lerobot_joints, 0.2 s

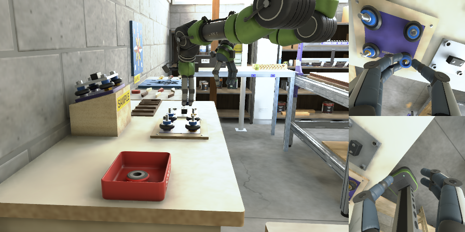R joints 33 3 96 40 -100 91, 451 -374 127, 0 0 -100, -45 -89 0, 58, tips 0 -38 145, 12 37 146, -12 37 147. L joints -34 19 68 21 -54 145, 526 -112 89, -2 3 -100, 47 -88 -3, 16, tips 0 17 145, 12 -17 146, -12 -16 147. Torso joints 829. Base. Camera 176 871 291, 36 -90 -24, -93 -37 0
{"right_j1.pos": 32.5, "right_j2.pos": 2.9, "right_j3.pos": 95.5, "right_j4.pos": 40.4, "right_j5.pos": -100.3, "right_j6.pos": 90.9, "right_grip.pos": 46, "right_thumb_x.pos": 0.0, "right_thumb_y.pos": -38.0, "right_thumb_z.pos": 145.4, "right_index_x.pos": 11.5, "right_index_y.pos": 36.9, "right_index_z.pos": 146.5, "right_middle_x.pos": -11.5, "right_middle_y.pos": 36.8, "right_middle_z.pos": 146.6, "left_j1.pos": -33.7, "left_j2.pos": 19.1, "left_j3.pos": 68.2, "left_j4.pos": 20.9, "left_j5.pos": -54.5, "left_j6.pos": 144.5, "left_grip.pos": 13, "left_thumb_x.pos": 0.0, "left_thumb_y.pos": 16.5, "left_thumb_z.pos": 144.6, "left_index_x.pos": 11.5, "left_index_y.pos": -16.6, "left_index_z.pos": 146.1, "left_middle_x.pos": -11.5, "left_middle_y.pos": -16.3, "left_middle_z.pos": 146.6, "t1.pos": 829.1, "forward.pos": 0.0, "left.pos": 0.0, "turn_left.pos": 0.0}

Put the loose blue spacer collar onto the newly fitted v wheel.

{"right_j1.pos": 32.4, "right_j2.pos": 3.0, "right_j3.pos": 95.4, "right_j4.pos": 40.3, "right_j5.pos": -100.2, "right_j6.pos": 91.0, "right_grip.pos": 46, "right_thumb_x.pos": 0.0, "right_thumb_y.pos": -37.9, "right_thumb_z.pos": 146.0, "right_index_x.pos": 11.5, "right_index_y.pos": 37.4, "right_index_z.pos": 146.8, "right_middle_x.pos": -11.5, "right_middle_y.pos": 37.3, "right_middle_z.pos": 146.9, "left_j1.pos": -35.9, "left_j2.pos": 16.9, "left_j3.pos": 68.6, "left_j4.pos": 20.1, "left_j5.pos": -52.2, "left_j6.pos": 146.3, "left_grip.pos": 1, "left_thumb_x.pos": 0.0, "left_thumb_y.pos": 2.6, "left_thumb_z.pos": 139.5, "left_index_x.pos": 11.5, "left_index_y.pos": -5.6, "left_index_z.pos": 142.3, "left_middle_x.pos": -11.5, "left_middle_y.pos": -3.7, "left_middle_z.pos": 142.3, "t1.pos": 829.1, "forward.pos": -0.1, "left.pos": 0.0, "turn_left.pos": 0.0}
